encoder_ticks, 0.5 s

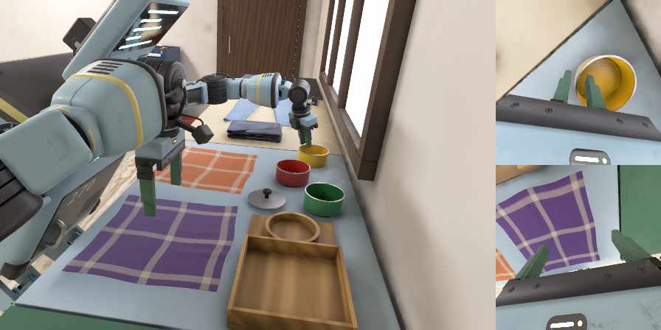R joints 149 43 -84 122 120 -100 83, 375 -161 186, -1 0 -100, 0 -100 0, 110. L joints 134 57 -99 62 83 -81 47, 638 554 64, 22 19 -96, 66 -76 0, 26. Torso joints 317. Base. Camera 613 -674 498, -14 90 -41, 98 18 5
3744,2534,1097,3440,3411,915,2992,110,3572,2692,921,2757,2995,1125,2582,26,317,0,0,2048

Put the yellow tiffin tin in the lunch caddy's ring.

3745,2534,1097,3439,3412,915,2992,110,3551,2699,915,2768,2993,1151,2592,26,316,0,0,2048
